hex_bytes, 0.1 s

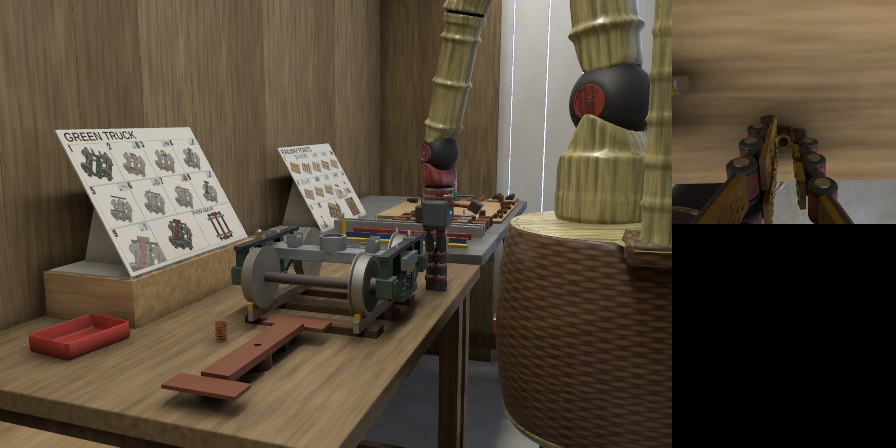R 217 342 1342, 0 100 0, 36 0 93, 11. Base. Camera 364, 0 16 99, 100 1 0

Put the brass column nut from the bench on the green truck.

8028017B4800800800F22800800800
